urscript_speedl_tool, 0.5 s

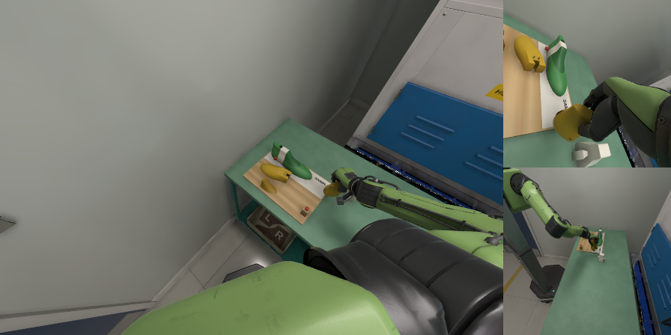R 359 669 365, 18 98 13, -13 -11 99, 24, tips 14 27 124, 24 65 125, 5 67 125, -10 43 56. Base. Camera 805, 0 83 56, 100 0 0

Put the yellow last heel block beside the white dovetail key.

speedl(in_tool([-0.066, -0.018, 0.014, 0.07, 0.17, -0.67]), a=5)
rq_move(230)
set_thumb([0.000, 0.000, 0.000])
set_index([0.000, 0.000, 0.000])
set_middle([0.000, 0.000, 0.000])
set_ring([0.000, 0.000, 0.000])
set_base([0.000, 0.000, 0.000])
